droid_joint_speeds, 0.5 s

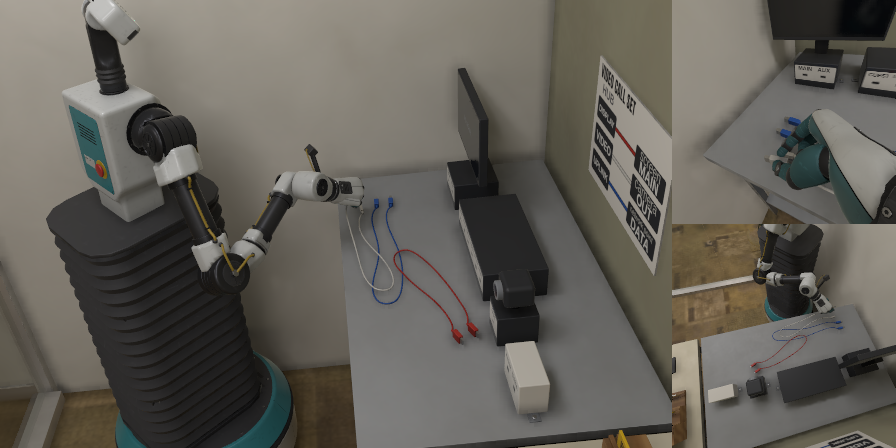R joints -9 29 126 21 -57 67, 460 -269 69, 37 56 -74, 84 -55 0, 0, tips 15 37 124, 16 57 125, 6 45 65, -10 41 57, -22 41 52. Torso joints 319. Base. Camera -677 -1600 1192, 52 64 -57, 73 -68 -10

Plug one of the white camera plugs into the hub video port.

[-0.01, 0.01, -0.01, 0.01, 0.01, 0.01, 1.00, 0.000, 0.000, 0.000, 0.000, 0.000, 0.000, 0.000, 0.000, 0.000, 0.000, 0.000, 0.000, 0.000, 0.000, 0.000, 0.000, 0.009, -0.009, -0.064]
